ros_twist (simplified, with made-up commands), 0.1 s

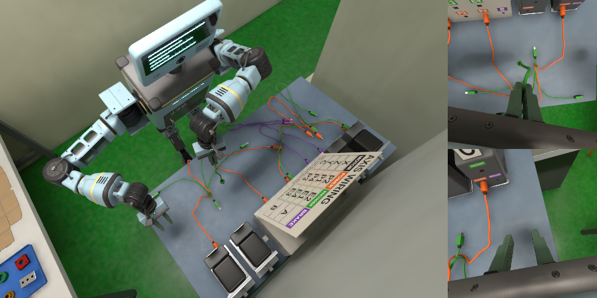R 483 -407 158, 50 0 -87, 0 -100 0, 31. L 450 -104 297, 20 -7 -98, -33 -95 0, 5. Base. Camera 805 -272 1198, -37 23 -90, 64 76 -7

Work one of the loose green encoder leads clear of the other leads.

right_twist: {linear: {x: 0.000, y: 0.000, z: 0.000}, angular: {x: 0.00, y: 0.00, z: 0.00}}
right_gripper: {position: 0.031}
left_twist: {linear: {x: 0.058, y: 0.060, z: -0.087}, angular: {x: -0.01, y: 0.19, z: 0.59}}
left_gripper: {position: 0.000}
cmd_vel: {linear: {x: 0.000, y: 0.000}, angular: {z: 0.00}}
